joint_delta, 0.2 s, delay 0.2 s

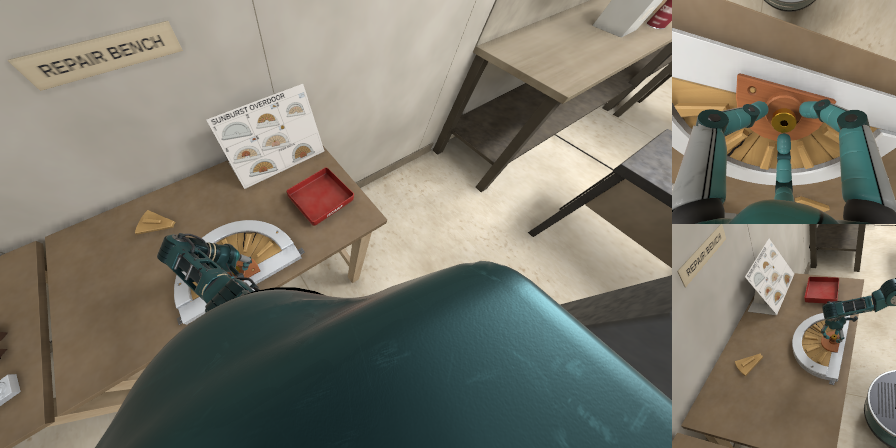R joints -17 32 52 -33 -106 -57, 511 67 911, 2 0 -100, 32 95 1, 44, tips 0 -30 153, 26 15 152, -27 15 152. Torso joints 842. Base. Head -37 61. Camera 83 -40 1719, 39 -30 -87, -60 -80 0

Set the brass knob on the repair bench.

R568611287785437999501i500500500m499500499 B500500500
